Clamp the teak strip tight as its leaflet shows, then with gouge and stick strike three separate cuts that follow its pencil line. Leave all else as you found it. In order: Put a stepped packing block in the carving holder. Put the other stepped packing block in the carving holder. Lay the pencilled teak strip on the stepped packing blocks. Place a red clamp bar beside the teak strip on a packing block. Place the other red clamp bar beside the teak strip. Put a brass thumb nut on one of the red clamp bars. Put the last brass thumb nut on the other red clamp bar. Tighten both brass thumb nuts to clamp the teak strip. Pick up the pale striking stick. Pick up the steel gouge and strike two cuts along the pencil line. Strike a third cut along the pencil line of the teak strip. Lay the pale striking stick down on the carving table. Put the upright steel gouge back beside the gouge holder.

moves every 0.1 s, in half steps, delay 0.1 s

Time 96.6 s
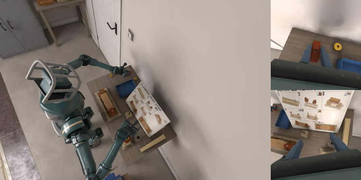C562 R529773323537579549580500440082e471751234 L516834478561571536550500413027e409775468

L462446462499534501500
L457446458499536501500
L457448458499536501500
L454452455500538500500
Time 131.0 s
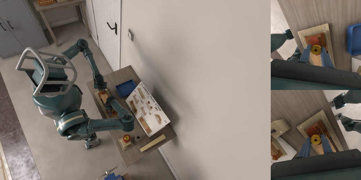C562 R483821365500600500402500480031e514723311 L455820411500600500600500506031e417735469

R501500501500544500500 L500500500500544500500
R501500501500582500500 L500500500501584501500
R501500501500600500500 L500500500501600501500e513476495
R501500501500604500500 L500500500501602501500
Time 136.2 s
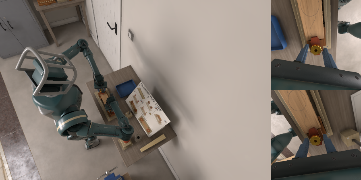C562 R484821365501600500587499550043e513739301 L455820412500600500407500464043e416737469

R500500500501396501500e503476511 L500502500499396499500e489520503
R500500500501394501500 L500500500500396500500
R500500500500396500500 L501500499500396500500
R499498499500398500500 L501500499500396497500e490518502
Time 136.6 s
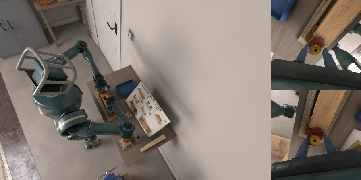C562 R484821365500600501526499597043e514734303 L455820412499600500460500408043e413742469

R500500500500396500500 L500500500500396497500
R500500500500394500500 L499500499499396499500
R500500500500398500500e501476517 L500500500499398499500
R500500500500398500500 L500500500500398500500
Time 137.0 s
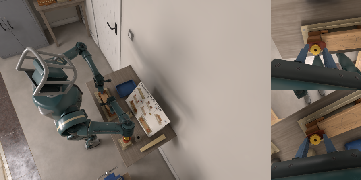C562 R484821365500600500451499587043e514730306 L455820412500600500536500407043e411746469

R500500500500396500500 L500500500500394500500e493516499
R500500500500396500500 L500500500499396499500
R500500500500396500500 L501500499499396499500
R500500500500396500500 L500500500500396500500
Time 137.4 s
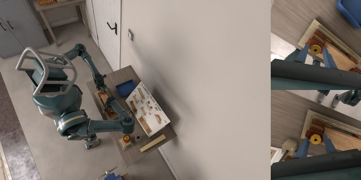C562 R484821365500600500404500526043e514726309 L455820412500600500591500460043e408751469

R500500500500402500500e498478517 L500500500500402500500
R500500500500440500500 L500500500500440500500
R500500500500478500500 L500500500500478500500
hold
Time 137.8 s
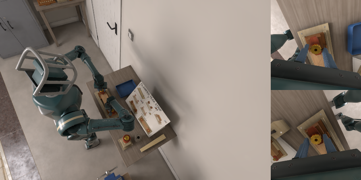C562 R484821365500600500402500480043e514723311 L455820412500600500600500506043e407755468

R500500500500500500460 L501500499501500499460
R500500500500502500460 L500500500500502500460
R500500500500502500463 L500500500500502500463
R503500500500500500500
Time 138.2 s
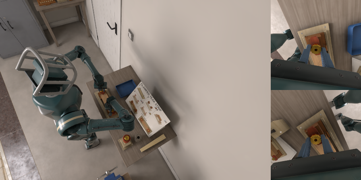C562 R483821365500600500402500480031e514723311 L454820411500600500600500505031e407755468

R503500500500506500500 L501500501500508500500
R503500500500544500500 L501500501500544500500e506486503
R503500500500584500500 L501500501500582500500
R501500501500600500500 L501500501500600500500
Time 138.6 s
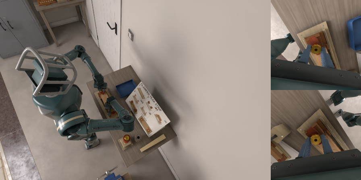C562 R483821365500600500401500511031e514724310 L454820411500600500597500474031e408752469

R500500500500604500500 L503500500501606501500e512476505
R500500500500604500500 L503500500501606501500
R500500500499606501500 L503500500501606501500e517470502
R499500501499604501500 L503500500500606500500
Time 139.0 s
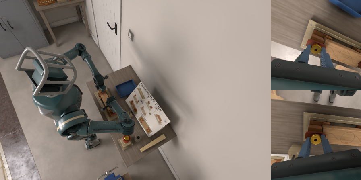C562 R484821365500600500438500579031e514729306 L454820412500600500550500414031e410747469

R499500501500604500500e498518493 L503500500500606500500
R499500501500604500500 L504500498503606500500
R497500503500604500500 L504502498503606500500
R499500504500604500500 L504500498500606500500
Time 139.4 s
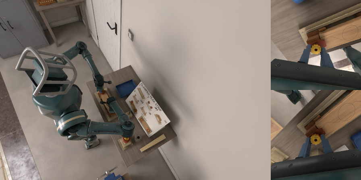C562 R484821364500600500512500599031e514734303 L454820412499600500475500403031e413742469

R499500504499604501500e498516496 L504500498500606500500
R499500504500604500500 L503500497500606500500
R499498507500604500500 L503500497500606500500e518472495
R499498507501604501500 L503500497500606500500
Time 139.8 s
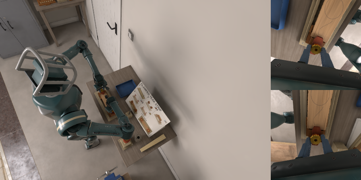C562 R484821364500600499579500562031e514738301 L454820412500600500414500450031e416737469

R499498507503604500500 L503502497499606501500
R500498508503602500500 L501502496499606501500
R502498507503604500500e494518495 L500502497499606501500
R503498508501604499500 L500502497500604503500
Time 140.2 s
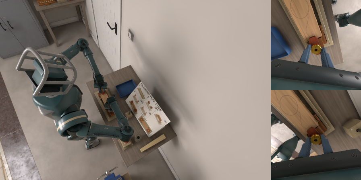C562 R483821364500600499599500488031e513743299 L455820412500600500403500526031e418733468

R503498508501604499500 L500502497500606503500
R503498508503604497500 L499502499500606503500
R505498507503604497500 L499502499500606503500
R505498507501604499500e494516497 L499502499501604501500e518474489
